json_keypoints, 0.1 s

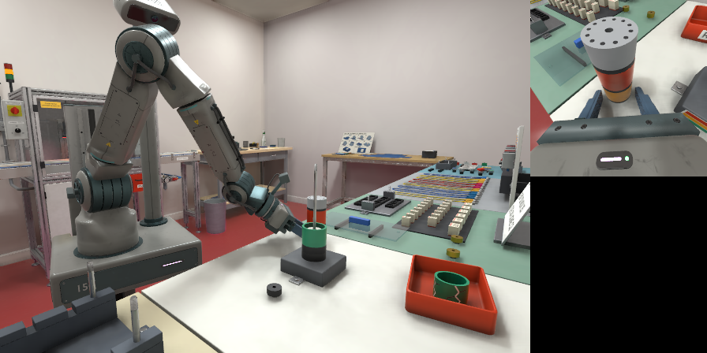R 387 427 17, 43 70 -58, 85 -52 0, 59. Camera 903 -82 286, -80 57 -16, 58 81 -1
{"arm": {"points": [335.3, 343.6, 86.5, 352.7, 447.7, 17.0, 420.3, 406.5, 17.3]}}

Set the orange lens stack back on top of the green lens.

{"arm": {"points": [342.0, 354.6, 86.1, 359.5, 458.8, 16.7, 427.0, 417.5, 17.0]}}
